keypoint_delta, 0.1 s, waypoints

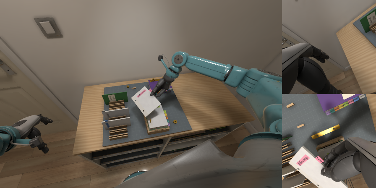R 63 473 387, -75 43 -50, 36 90 24, 0, tips 15 40 124, 24 55 125, 6 54 125. L -357 428 155, 0 100 0, 39 0 -92, 96, tips 15 12 123, 21 -106 124, 4 -106 125. Base. Head -23 50. Camera 664, 0 77 64, 100 0 0

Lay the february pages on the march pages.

R551540465471460530466462524t502515495i499494498m499492496 L500500500500501500499500500 B500500500 E504501
